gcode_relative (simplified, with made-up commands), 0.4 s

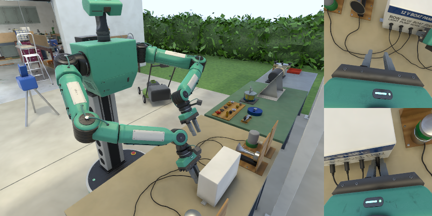R 772 -86 54, 55 1 -83, 0 -100 -1, 12. L 631 115 137, 55 0 -84, 0 -100 0, 34. Base. Camera 1044 -608 696, -60 66 -45, 75 67 -2

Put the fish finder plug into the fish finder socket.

T1 G91 G1 X-10.6 Y-0.4 Z-0.4 A-0.3 B1.1 C-0.3 S0.0
T2 G91 G1 X0.6 Y0.1 Z-0.4
M100 (base) 0.7 0.1 0.1
